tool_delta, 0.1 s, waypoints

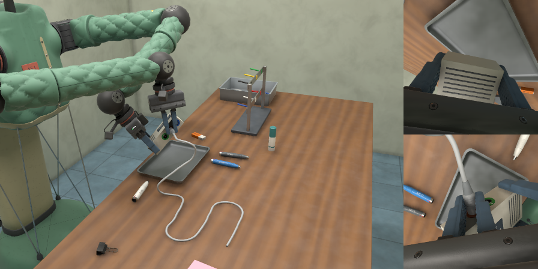R -104 558 1149, 13 98 -14, -96 9 -27, 14. L -170 630 1173, 60 80 1, -25 18 95, 70. Camera 1530, 0 45 89, 100 1 0

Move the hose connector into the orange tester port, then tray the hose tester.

R502501500500501500512 L500501500500500499490
